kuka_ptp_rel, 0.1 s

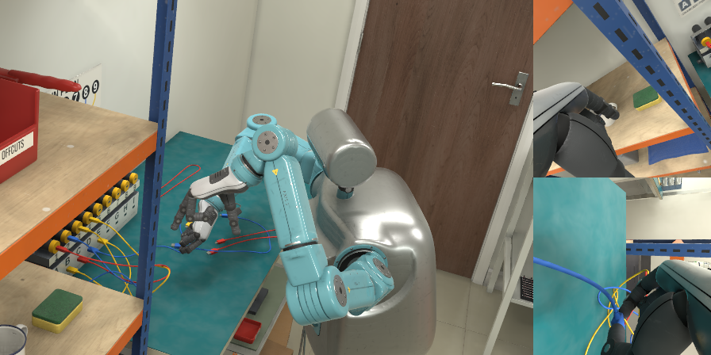R joints 108 62 -102 136 47 -39 -8, 506 -137 871, 66 -3 -75, 4 100 0, 5, tips 18 33 107, 19 59 109, 6 46 62. L joints 139 52 -63 95 90 -115 43, 475 299 1210, 0 0 -100, -100 0 0, 72, tips 15 12 123, 16 -105 124, 6 -44 74. Torso joints 168. Base. Camera 565 1471 1938, -14 -88 -46, -99 9 14

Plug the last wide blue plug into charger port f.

R: PTP_REL {A1 -0.16, A2 -1.07, A3 0.72, A4 -2.11, A5 0.06, A6 -1.10, A7 1.38}
R: GRIP(0.0)
L: GRIP(72.0)
